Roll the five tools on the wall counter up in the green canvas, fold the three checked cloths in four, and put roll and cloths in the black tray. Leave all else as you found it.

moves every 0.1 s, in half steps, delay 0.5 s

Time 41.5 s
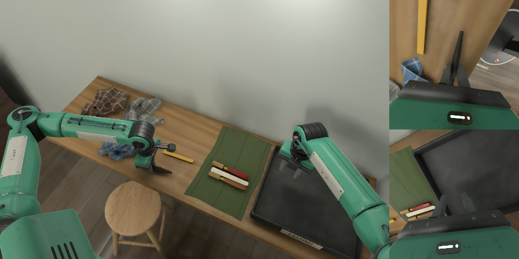C554 R580708362500600500581500441040e594637270 L459726376500600500474500404018e366670384

L576490492500508500500
L586490491502508499500e588494509
L594492490502508499500e599492505
L600492488501506497500e602492500
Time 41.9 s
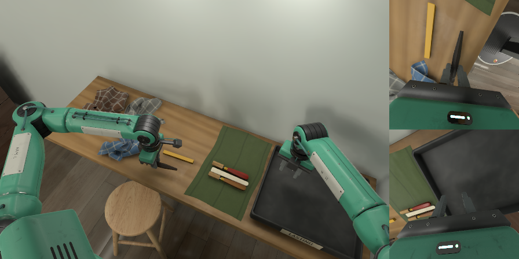C554 R580708362500600500581500441040e594637270 L465720376500600500472500404018e371668386

L602494488499506498500
L602492488500506500500
L600496488500508500500
L597498487501508497500
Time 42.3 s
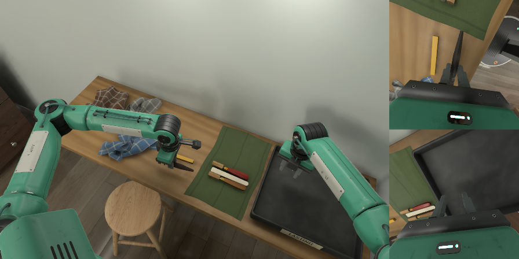C554 R580708362500600500581500441040e594637270 L482718375500600500466500406018e387667388

L595500486501506497500
L588506486501506497500
L576520488e577506471
L558532490502504499500
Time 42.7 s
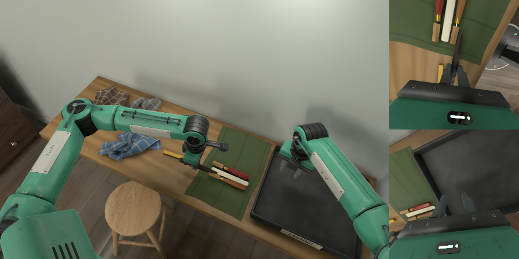C554 R580708362500600500581500441040e594637270 L506717372499600500461499408018e414666386

L530532494
L508528497
L498520501499500498500
L496514499
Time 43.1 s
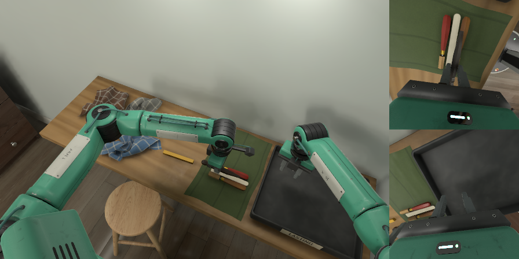C554 R580708362500600500581500441040e594637270 L523718369500600500457500409018e428666382

L497506499
hold
L497498499
hold
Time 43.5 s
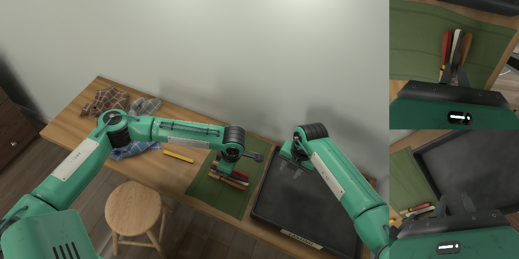C554 R580708362500600500581500441040e594637270 L529726369500600500456500410018e436670378

L496498499500500500510
L497498499
hold
hold
hold
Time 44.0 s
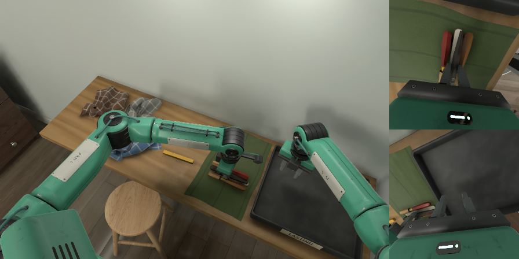C554 R580708362500600500581500441040e594637270 L529727369500600500456500410018e436670378

hold
L496482499
L494468500
L491458503
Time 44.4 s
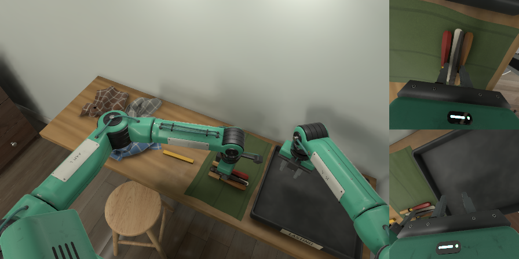C554 R580708362500600500581500441040e594637270 L529727369500600500456500410028e436670378

L483458506500498500504
L467468514
L447482523500496500504e454488520
Re498502505 L423492533500496500500
L406494541500496500503
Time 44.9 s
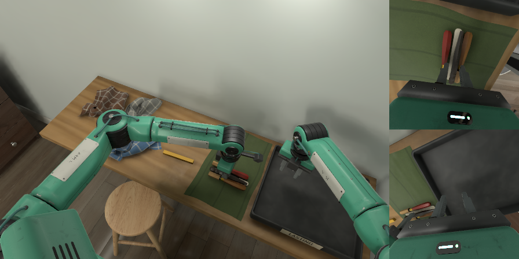C554 R580708362500600500581500441040e594637270 L529724369500600500456500410028e436669379

L395492545500496500500
L394498543500496500500
L403502543500496500500
L410508538498496501503
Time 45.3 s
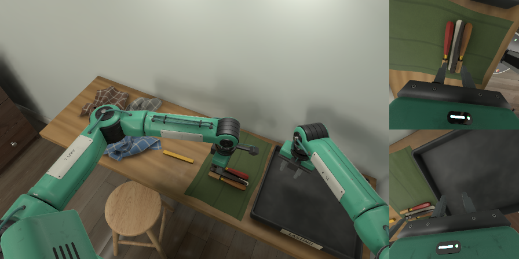C554 R580709362500600500581500441040e594637270 L523718372500600500458500409036e430665381

L422516532498496501500
L433520528500496500500
L452520519501496502500
L467516514
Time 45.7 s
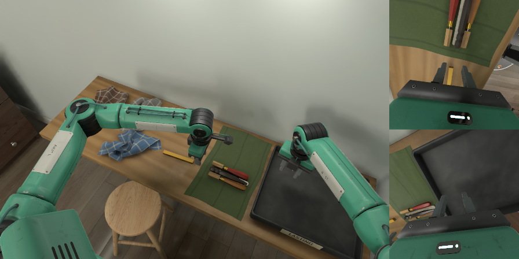C554 R580708362500600500581500441040e594637270 L502717381501600501461501408039e409665387

L483508506
hold
hold
hold
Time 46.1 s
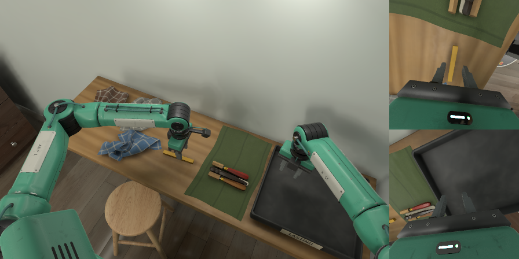C554 R580708362500600500581500441040e594637270 L486720388501600500463500407042e392668388

hold
L497504499
L497512499500500500497
L497520499e500504500
L499524498
L499524498
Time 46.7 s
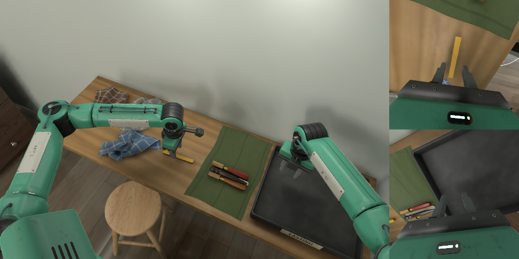C554 R580708362500600500581500441040e594637270 L482722390500600500464500407042e388669388

L499522498
L498516501
L497510499
L499504498
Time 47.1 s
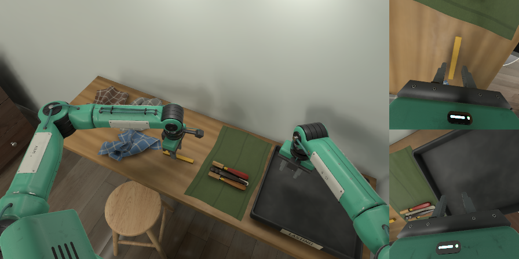C554 R580708362500600500581500441040e594637270 L481725390500600500464500407039e388670388

hold
hold
hold
L497498499499500498461
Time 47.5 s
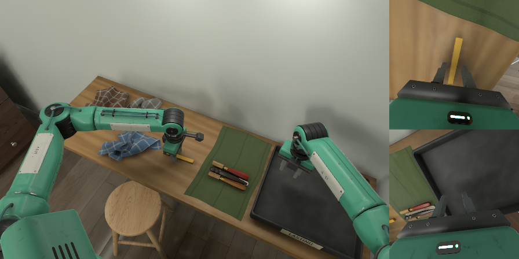C554 R580708362500600500581500441040e594637270 L482730390500600500464500407039e388672388

hold
hold
hold
hold
hold
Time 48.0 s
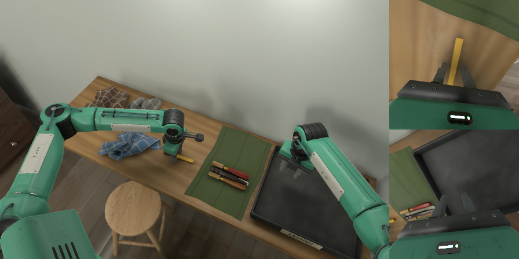C554 R580708362500600500581500441040e594637270 L482730390500600500464500407039e388672388

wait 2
L499484498
L501470497
L508456493
L516452490
L528460488
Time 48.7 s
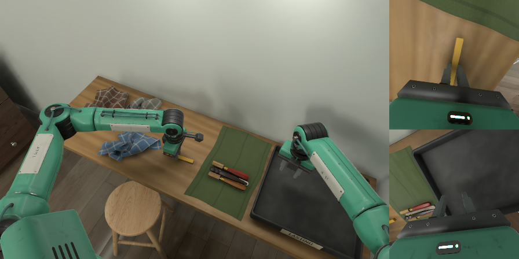C554 R580708362500600500581500441040e594637270 L482730390500600500464500407015e388672388

L537474485500502500500
L552486478500504500500
L567486474502504499500e571492496
L582488467502504499500e588486492
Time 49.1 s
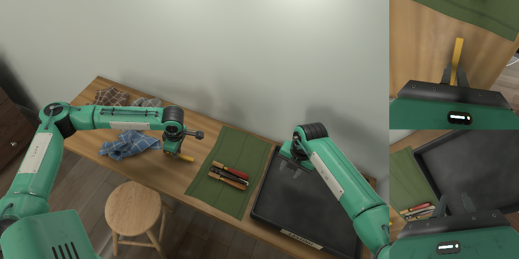C554 R580708362500600500581500441040e594637270 L482725390500600500464500407015e389670388

L591490464500504500500
L593494463500506500500
L595492462
L590498462501504497500
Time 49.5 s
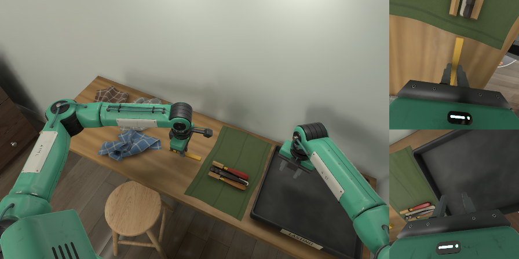C554 R580708362500600500581500441040e594637270 L492719386500600499463499407015e401667388

L585504464501504497500
L570514469500504500500
L552520478e557508474
L528522488e533506484
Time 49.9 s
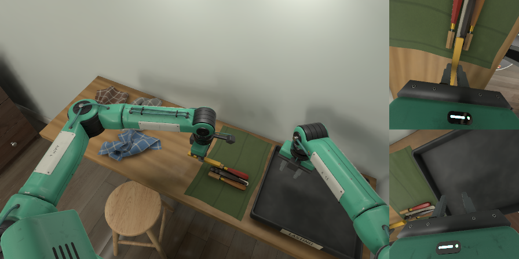C554 R580709362500600500581500441040e594637270 L509718380500600500460499408015e416666386

L507520495501502497500
L497516499
L496510499
L497504499
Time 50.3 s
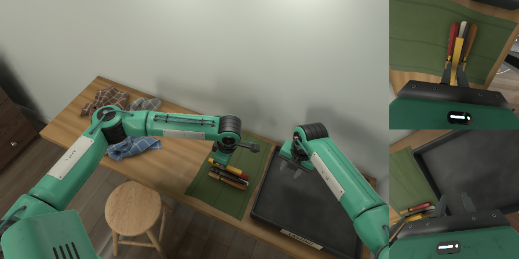C554 R580708362500600500581500441040e594637270 L528719373500600500457500410015e434667379

L497502499
hold
hold
hold
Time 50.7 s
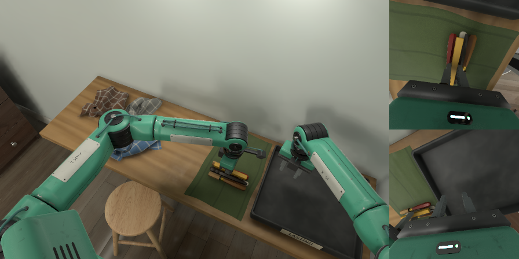C554 R580708362500600500581500441040e594637270 L531723371500600500456500410015e438668378

L497498499500500500511
hold
hold
hold
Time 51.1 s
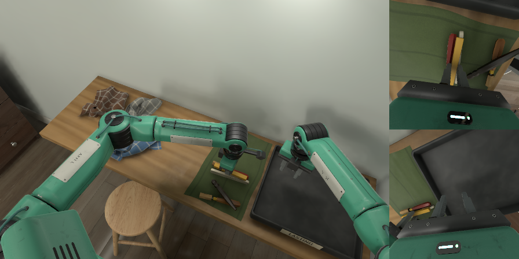C554 R580708362500600500581500441040e594637270 L531724371500600500456500410015e438669378

hold
hold
hold
L497496499
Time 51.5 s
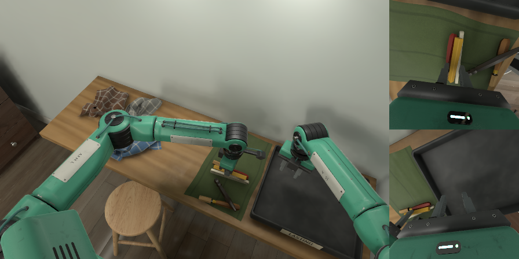C554 R580708362500600500581500441040e594637270 L531724371500600500456500410026e438669378

L497484497
L494472496
L493468492500502500500
L492472488500508500504
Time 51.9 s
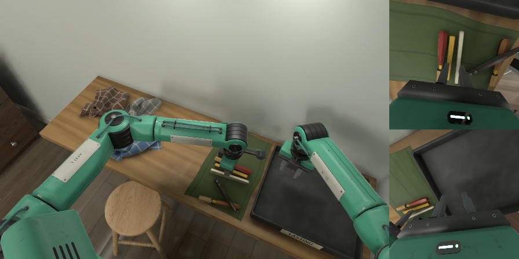C554 R580708362500600500581500441040e594637270 L531724371500600500456500410026e438669378

L491484486500518500500
L490494484500526500503
L490498478500530500500
L489498474500530500503
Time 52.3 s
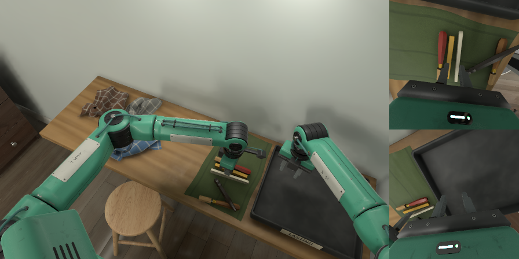C554 R580709362500600500581500441040e594637270 L531722371500600500456500410026e438667378

L486498471500530500500
L486498471500530500503
L486498467500530500500e496498501
L485498463500528500500e494496502
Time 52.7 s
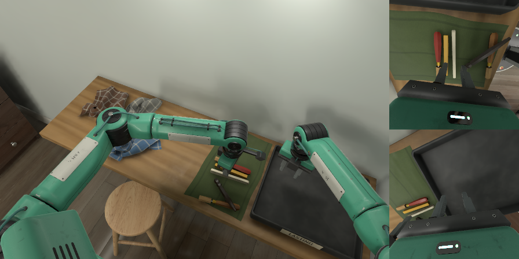C554 R580708362500600500581500441040e594637270 L530718368500600500446500416033e437666378

L484498465500526500500
L484498467500524500503
L489498474500518500500
L491498482500512500500
